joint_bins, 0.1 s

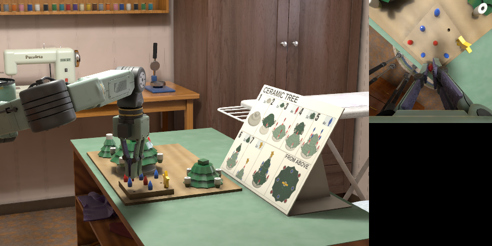R joints 83 104 -79 130 -72 89 7, 569 -96 81, 1 0 -100, 65 -76 0, 10. Torso joints 587. Base. Camera 61 -1482 535, 42 88 -22, 90 -43 0

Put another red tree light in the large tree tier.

117 134 131 126 134 126 148 0 128 128 128 128
